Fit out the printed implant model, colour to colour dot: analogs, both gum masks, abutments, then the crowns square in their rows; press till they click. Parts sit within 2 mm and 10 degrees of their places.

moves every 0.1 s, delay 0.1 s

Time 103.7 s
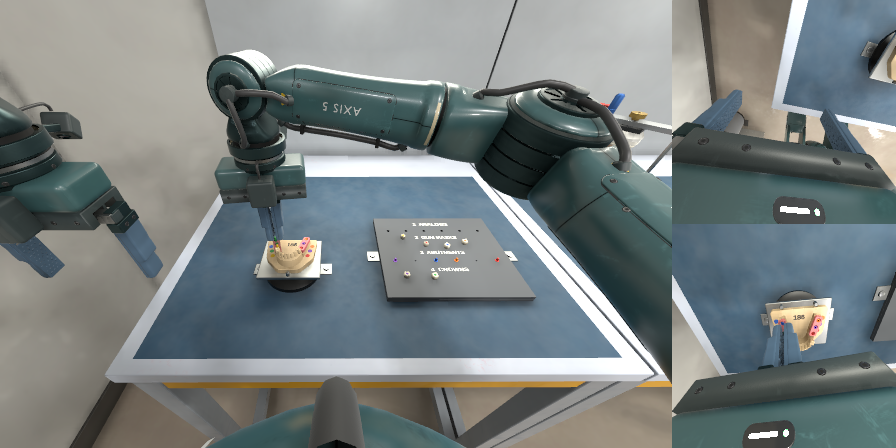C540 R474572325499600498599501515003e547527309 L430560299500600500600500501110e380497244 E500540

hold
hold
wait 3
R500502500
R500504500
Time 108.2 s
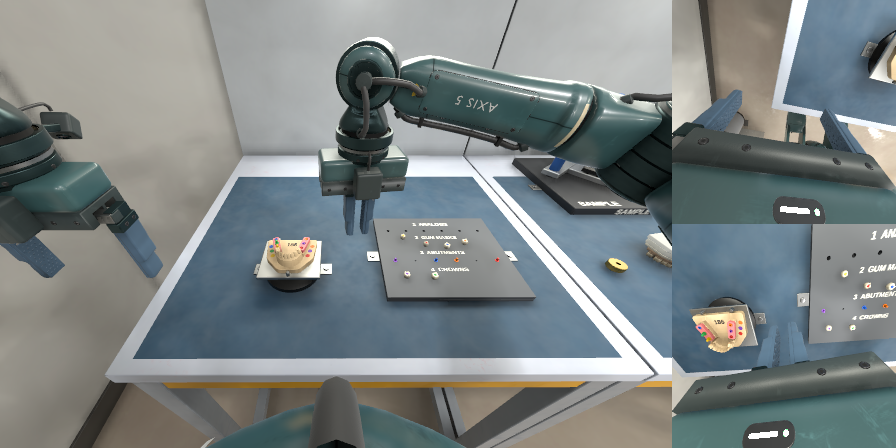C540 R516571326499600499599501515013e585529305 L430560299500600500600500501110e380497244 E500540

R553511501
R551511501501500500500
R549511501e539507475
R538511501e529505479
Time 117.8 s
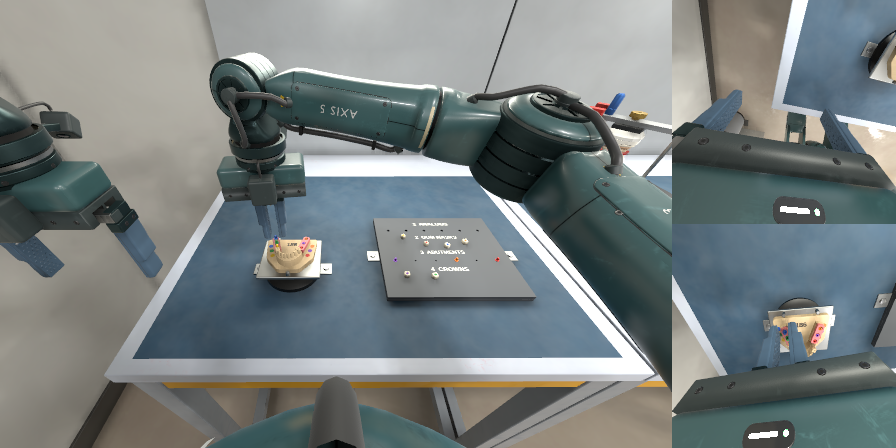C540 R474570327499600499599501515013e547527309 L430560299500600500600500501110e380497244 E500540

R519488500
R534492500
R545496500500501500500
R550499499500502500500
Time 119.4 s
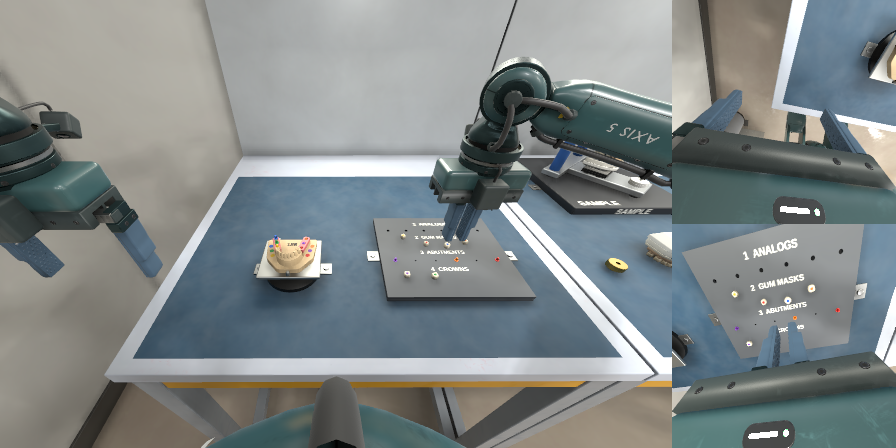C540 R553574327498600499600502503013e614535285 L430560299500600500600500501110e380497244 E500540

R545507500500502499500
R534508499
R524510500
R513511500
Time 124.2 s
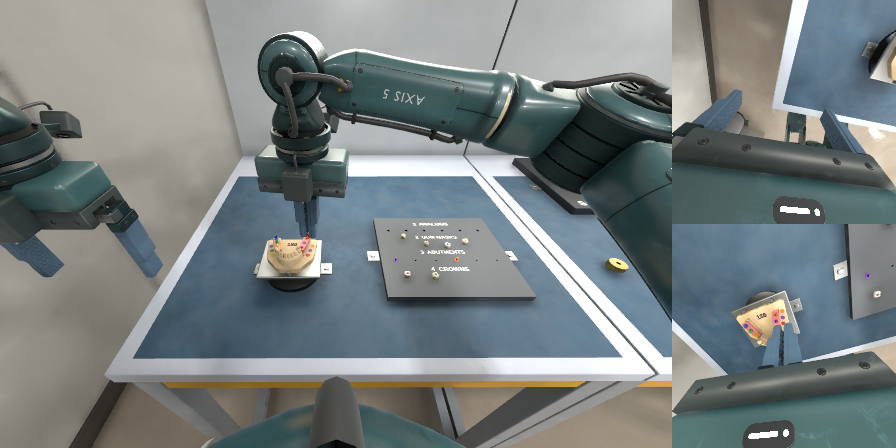C540 R486569322499600498599501487003e559526309 L430560299500600500600500501110e380497244 E500540

R496505500
R499505500
hold
R500501500
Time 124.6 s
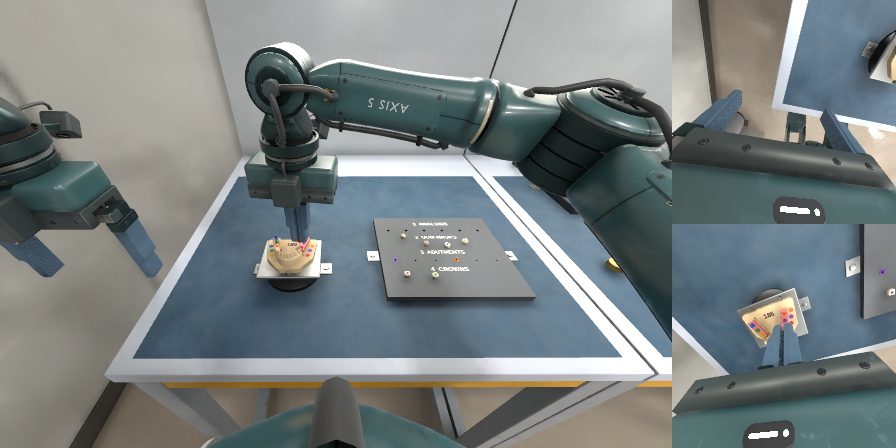C540 R485571323499600499599501488003e559527309 L430560299500600500600500501110e380497244 E500540

hold
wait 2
R500502500
R500505500
R500506500e501500500
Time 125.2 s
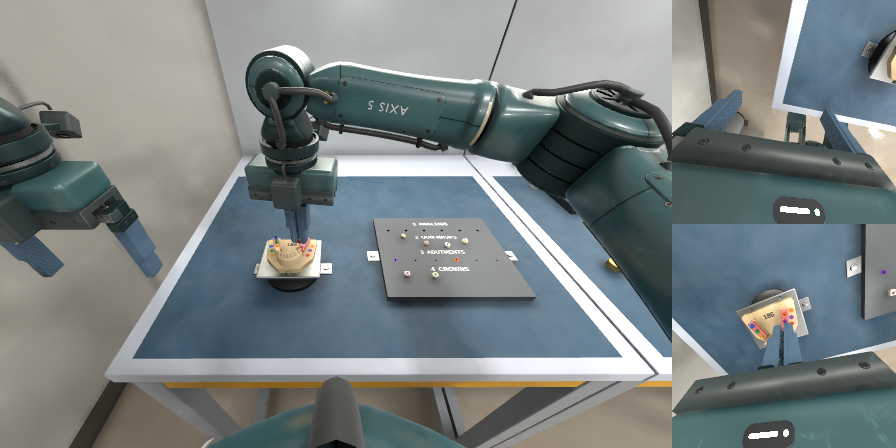C540 R485572323499600499599501488003e559527310 L430560299500600500600500501110e380497244 E500540

R500506500e501500500
Re501500500
hold
hold
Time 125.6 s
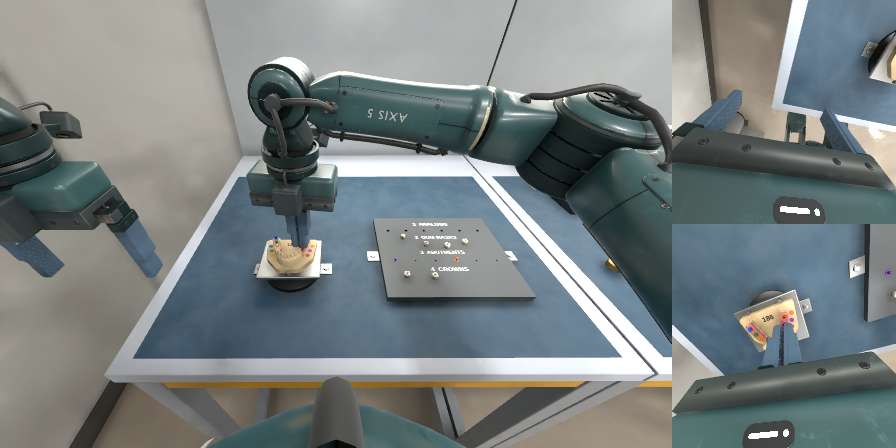C540 R485573323499600499599501488003e559527310 L430560299500600500600500501110e380497244 E500540

hold
R500502500
R500504500
R500506500
R500509500
R500510500499500500500
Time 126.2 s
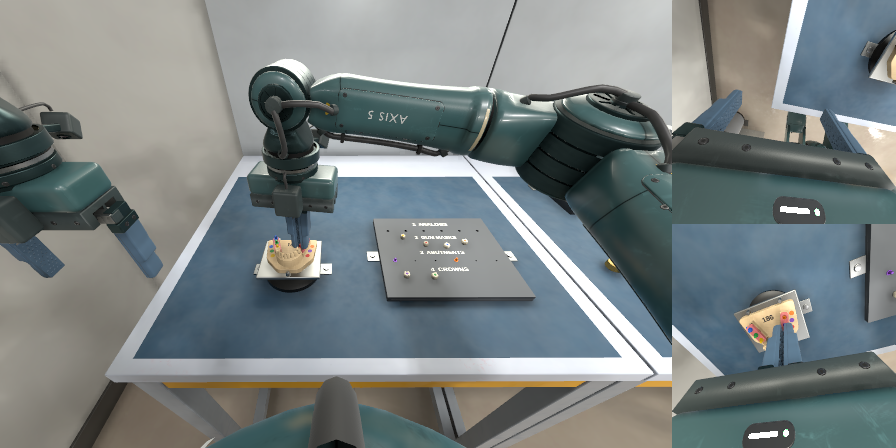C540 R485574323498600499599501488003e559528310 L430560299500600500600500501110e380497244 E500540

hold
hold
R500503500
R500499500
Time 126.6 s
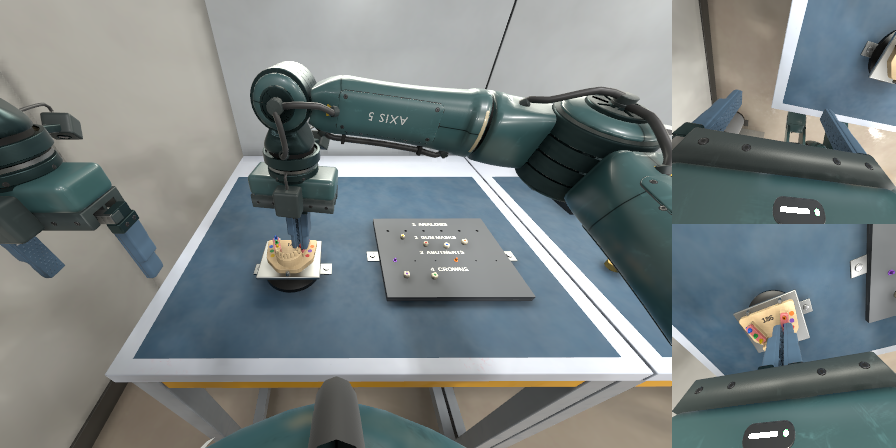C540 R485574323498600498599502488003e559528310 L430561299500600500600500501110e380497244 E500540

R500498500
hold
hold
hold
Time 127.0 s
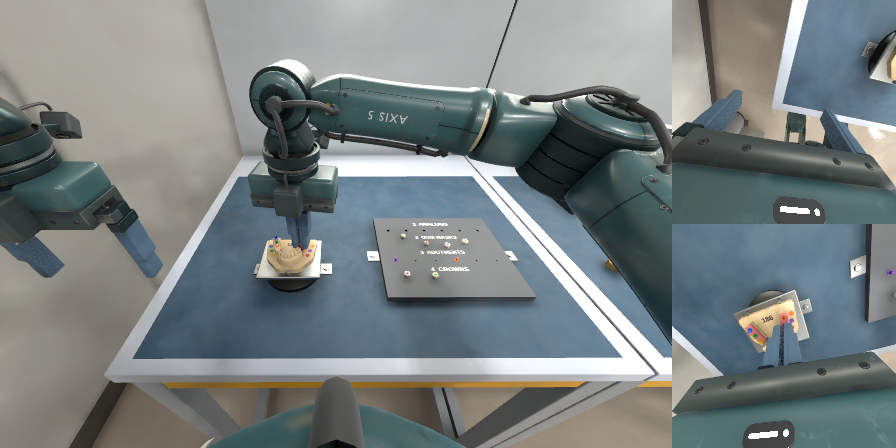C540 R485574322499600498599501488003e559528310 L430560299500600500600500501110e380497244 E500540

R500500500
hold
hold
hold
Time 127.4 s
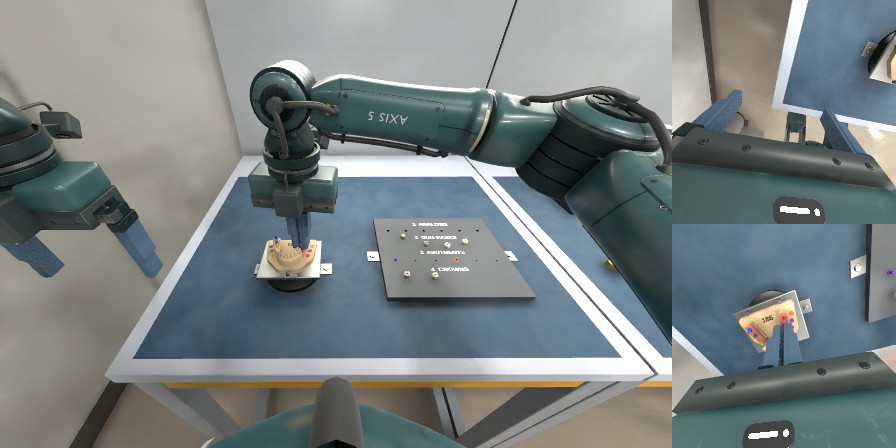C540 R485574323498600498599501488003e559528310 L430560299500600500600500501110e380497244 E500540

R500500500500500500510
hold
hold
hold
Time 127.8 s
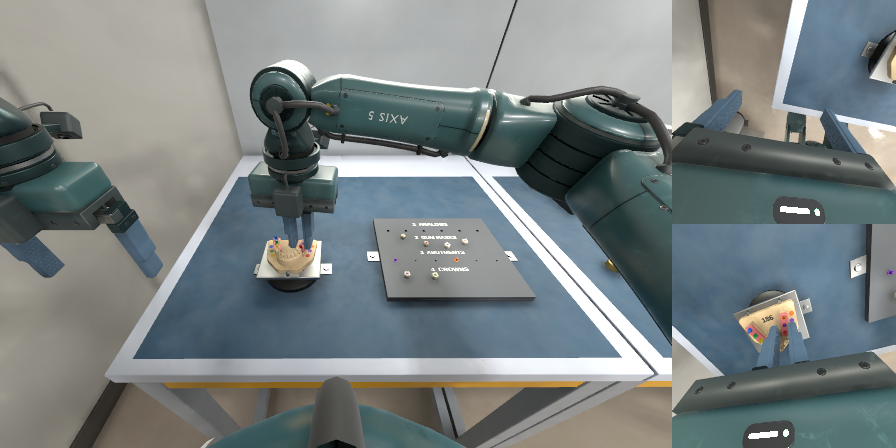C540 R485574323498600498599501488013e559528310 L430560299500600500600500501110e380497244 E500540

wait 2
R500494500
R501487500
R509485501
R519488502
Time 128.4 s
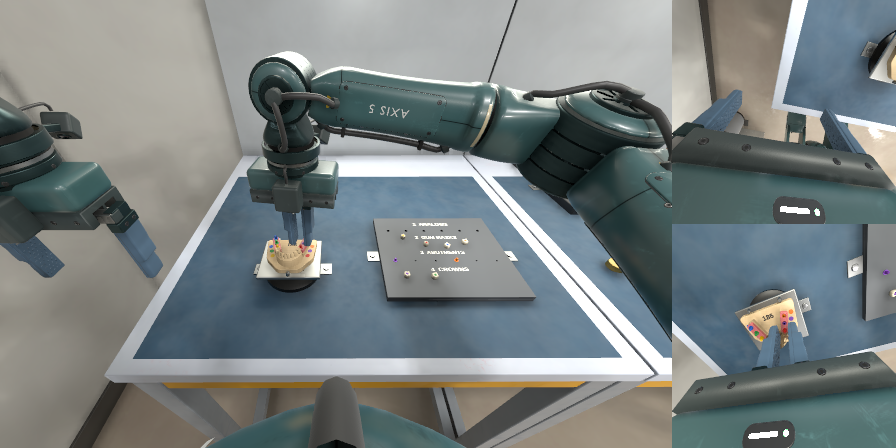C540 R485570323498600498599501488013e560526309 L430560299500600500600500501110e380497244 E500540

R534492503
R546497504
R551503505501500499500
R551508505
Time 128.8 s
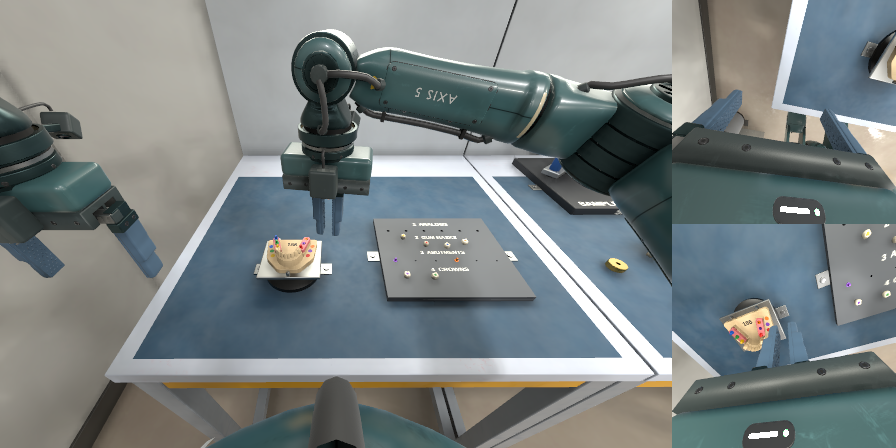C540 R504568325499600499599501488013e577526307 L430560299500600500600500501110e380497244 E500540

R547515504
R543520504
R532520503
R520517502
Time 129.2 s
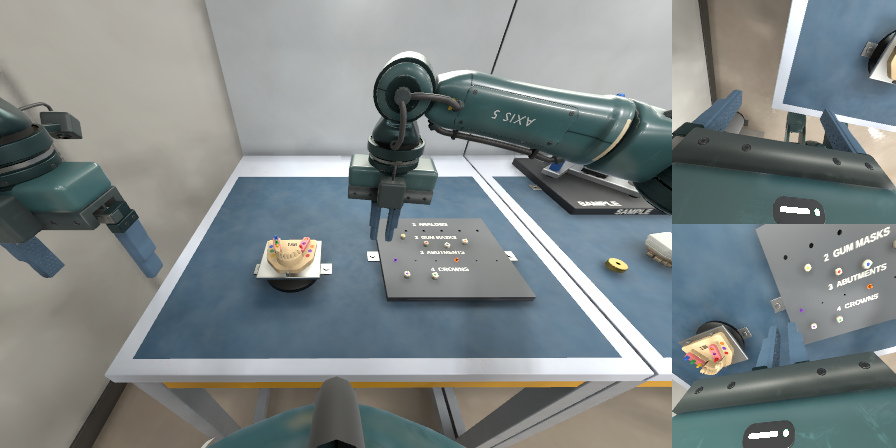C540 R521574326499600499599501487013e593532301 L430560299500600500600500501110e380497244 E500540

R510514501
R504512500
R501509500
R500505500
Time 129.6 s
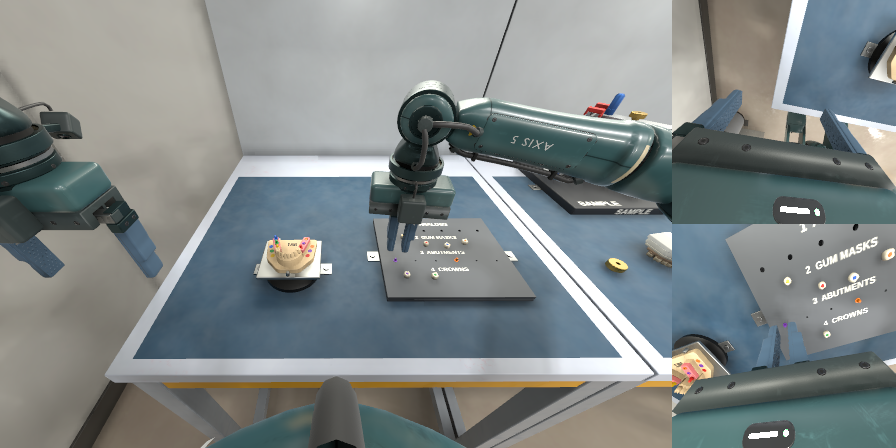C540 R525580327499600499599501488013e596535300 L430560299500600500600500501110e380497244 E500540

R499503500500501500500
hold
hold
hold
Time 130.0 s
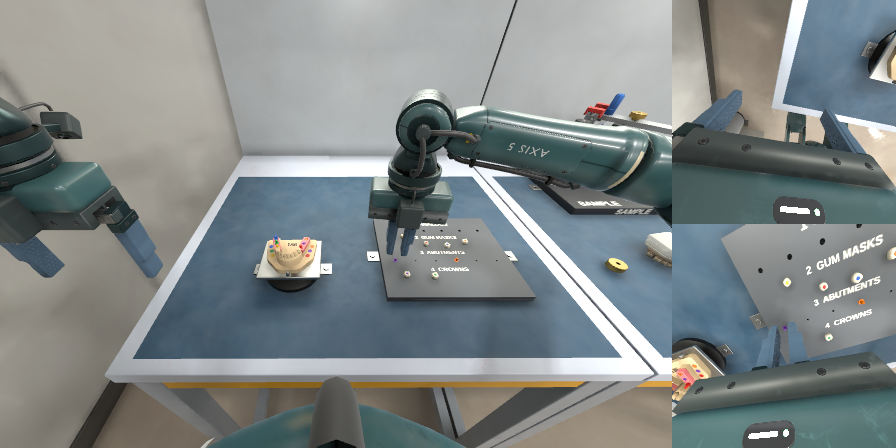C540 R525582327499600499599501487013e595535300 L430560299500600500600500501110e380497244 E500540

hold
R500503500
R500507500
R500509500
R500507500
R501505500
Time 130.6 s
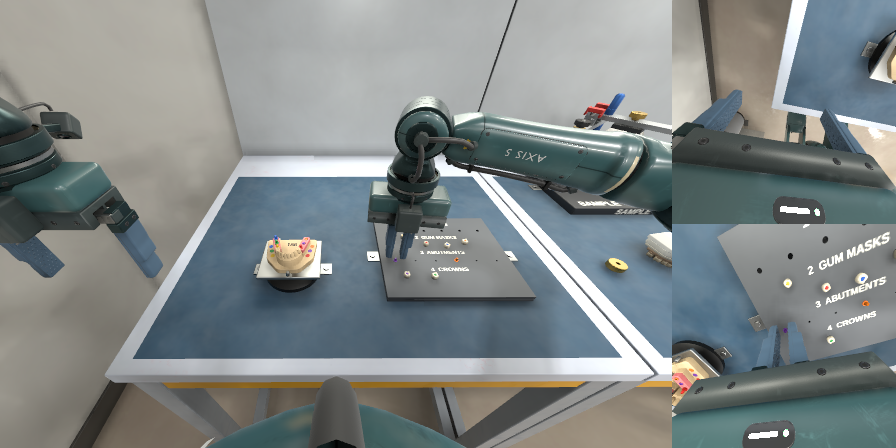C540 R525584327499600499599501487013e596537300 L430560299500600500600500501110e380497244 E500540

R501503500
hold
hold
R499500500500500500487
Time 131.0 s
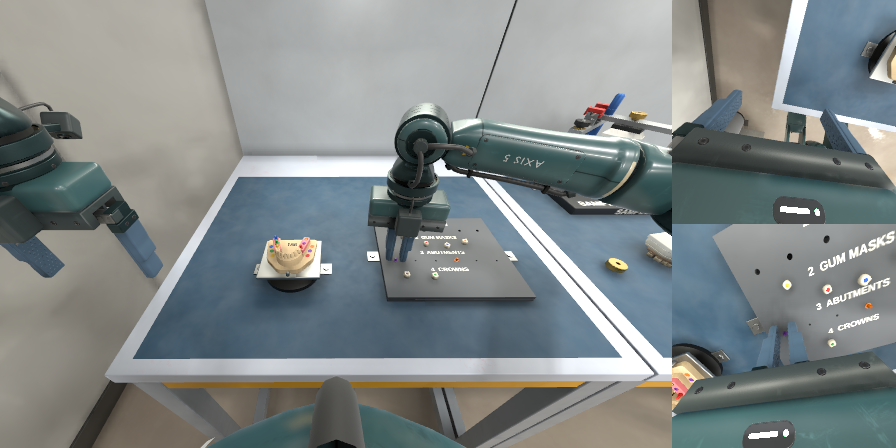C540 R525585327499600499599501487013e596537300 L430560299500600500600500501110e380497244 E500540

hold
R500500500
hold
hold
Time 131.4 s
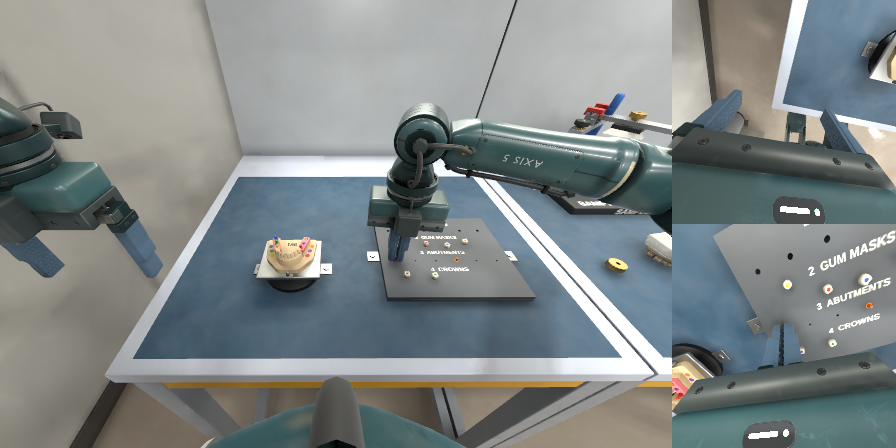C540 R525585327499600499599501487003e596537300 L430560299500600500600500501110e380497244 E500540

hold
R500495500
R499489500
R495482500e496487501
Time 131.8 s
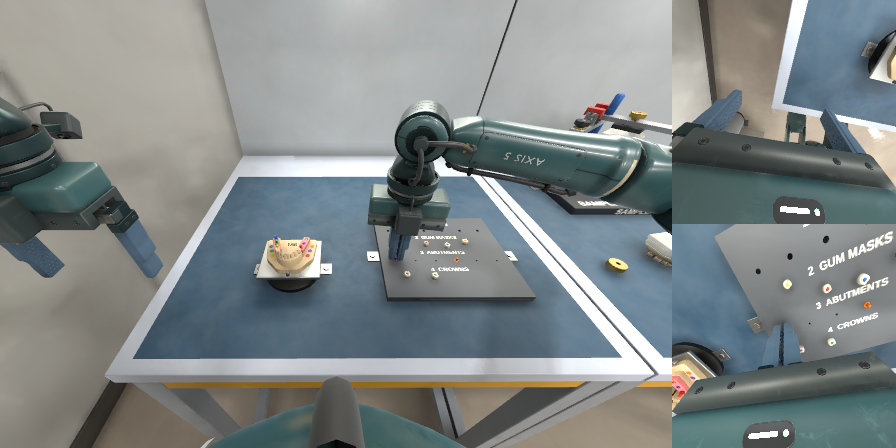C540 R525582327499600499599501487003e595536300 L430560299500600500600500501110e380497244 E500540

R490477500
R477473499
R464472499
R455476499
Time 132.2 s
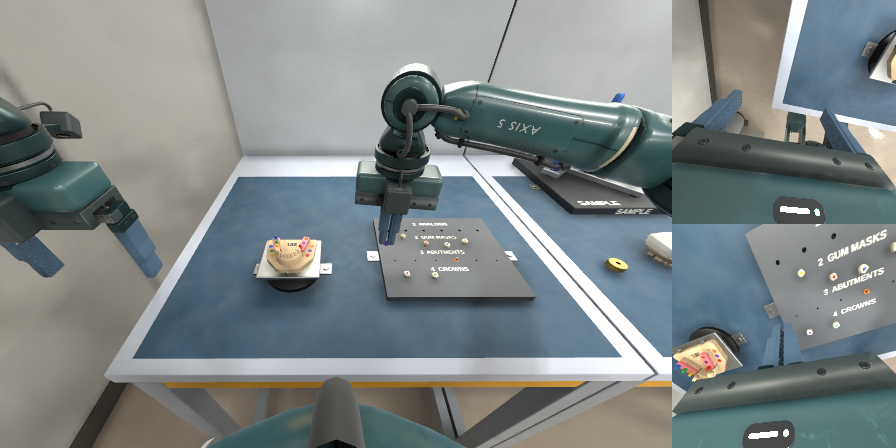C540 R515572326499600499599501487003e587529304 L430560299500600500600500501110e380497244 E500540

R451483499
R451491499
R453497499
R462501499500500501500
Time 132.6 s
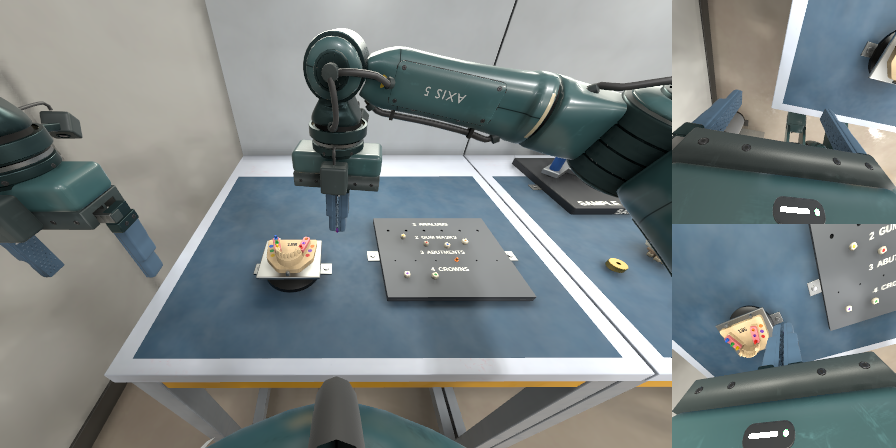C540 R492567325500600499599500487003e567525308 L430560299500600500600500501110e380497244 E500540

R473503499
R484505500
R491507500
R496507500
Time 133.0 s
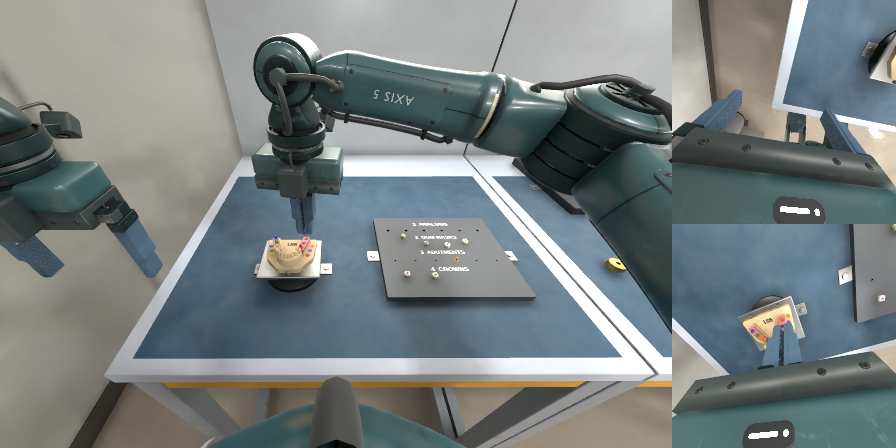C540 R486570325499600499599501487003e559526309 L430560299500600500600500501110e380497244 E500540

R498505500
hold
R500501500
hold
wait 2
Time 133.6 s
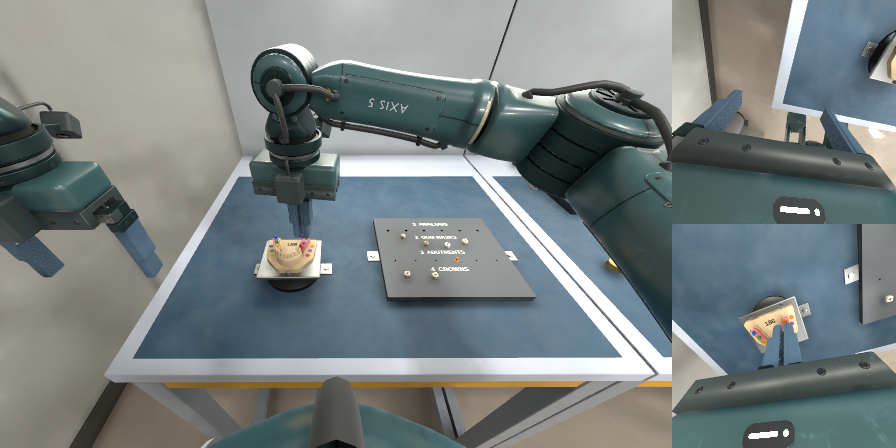C540 R486571325499600499599501487003e559527309 L430560299500600500600500501110e380497244 E500540

R500502500
R499504500
R500504500
hold
R501500500
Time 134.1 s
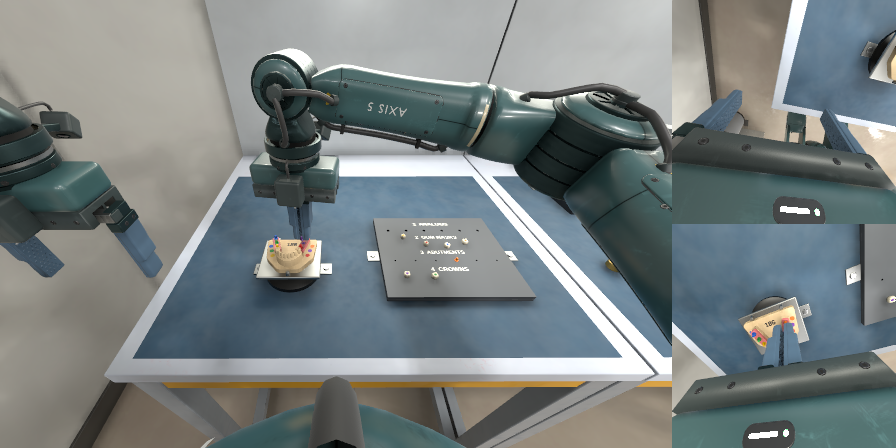C540 R485572325499600499599501487003e559527310 L430560299500600500600500501110e380497244 E500540

hold
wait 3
R500502500
R500504500
R500504500
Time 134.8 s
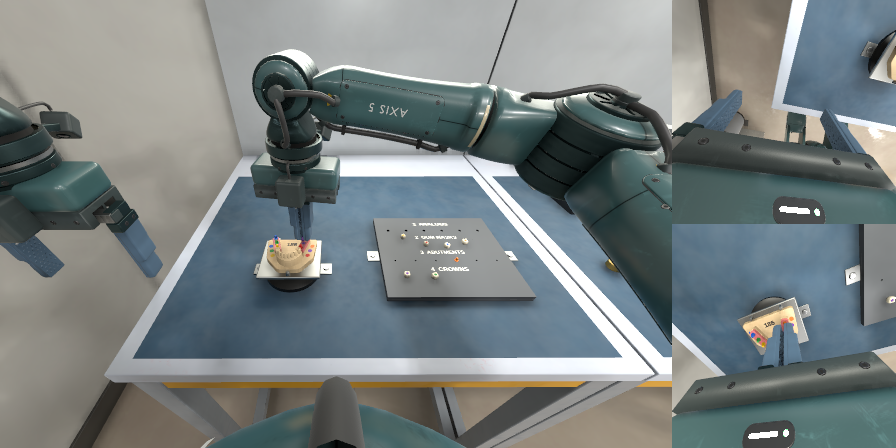C540 R486572325499600499599501487003e559528310 L430560299500600500600500501110e380497244 E500540

hold
hold
hold
R500502500
R500504500
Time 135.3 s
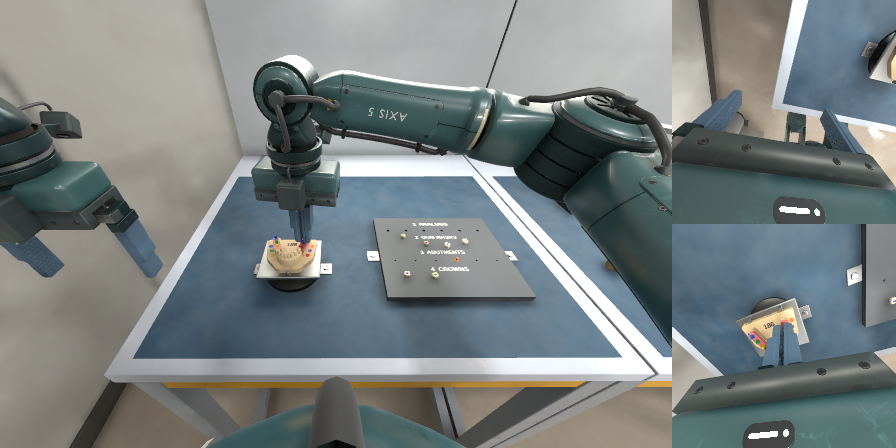C540 R486573325499600499599501487003e559528310 L430560299500600500600500501110e380497244 E500540

R500506500
R500508500
R500508500499500500500
hold
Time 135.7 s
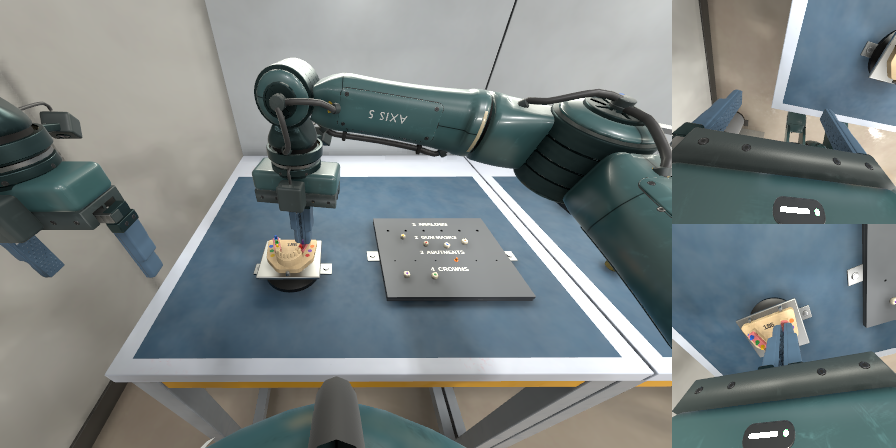C540 R486574326498600499599501487003e559529310 L430560299500600500600500501110e380497244 E500540

hold
R500503500
R500499500
R500498500
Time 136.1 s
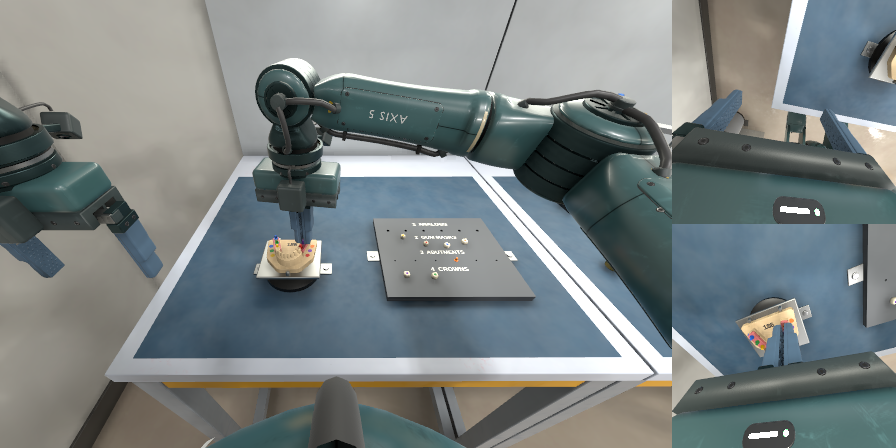C540 R486574325499600498599501487003e559529310 L430560299500600500600500501110e380497244 E500540

hold
hold
hold
R500500500
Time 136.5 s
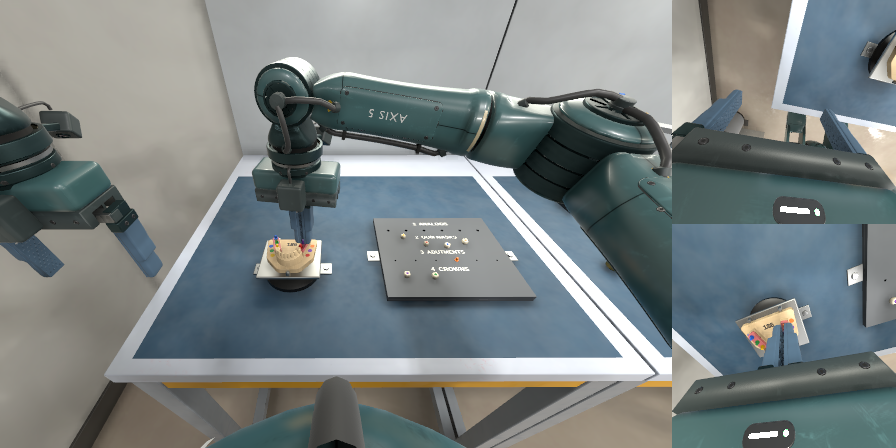C540 R486574325499600498599501487003e559528310 L430560299500600500600500501110e380497243 E500540

hold
hold
hold
R500500500500500500510
